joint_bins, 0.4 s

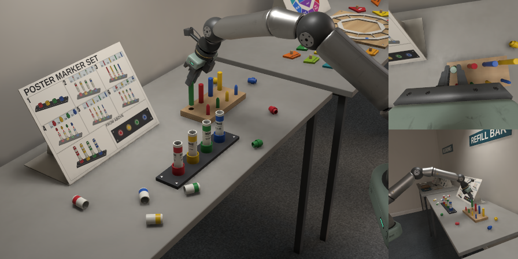R joints 25 50 -18 61 19 45 -11, 675 -423 911, 37 -24 -90, -55 -84 0, 16. Torso joints 430. Base. Camera 529 1259 1712, 7 -86 -51, -100 -7 -1

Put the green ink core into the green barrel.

119 89 135 157 121 137 109 0 128 128 128 128
